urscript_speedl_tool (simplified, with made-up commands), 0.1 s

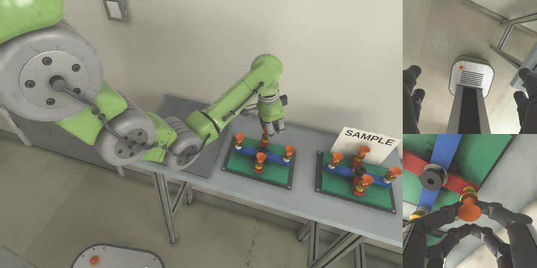R 238 627 590, 27 96 5, -19 0 98, 11, tips 18 -14 145, 18 13 145, -18 4 146, -18 -5 146. L -431 552 645, 0 100 0, 100 0 2, 126, tips 18 74 147, 18 -74 147, -18 -74 147, -18 74 147. Base. Camera 721, 0 74 67, 100 0 0

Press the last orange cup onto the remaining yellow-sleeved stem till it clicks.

right: speedl(in_tool([0.003, 0.000, 0.008, 0.00, 0.00, 0.00]), a=5)
right: rq_move(254)
right: set_thumb([0.008, -0.054, 0.037])
right: set_index([0.000, 0.080, 0.073])
right: set_middle([0.000, 0.075, 0.087])
right: set_ring([0.000, -0.072, 0.077])
left: speedl(in_tool([0.000, 0.000, 0.000, 0.00, 0.00, 0.00]), a=5)
left: rq_move(0)
left: set_thumb([0.000, 0.000, 0.000])
left: set_index([0.000, 0.000, 0.000])
left: set_middle([0.000, 0.000, 0.000])
left: set_ring([0.000, 0.000, 0.000])
set_base([0.000, 0.000, 0.00])
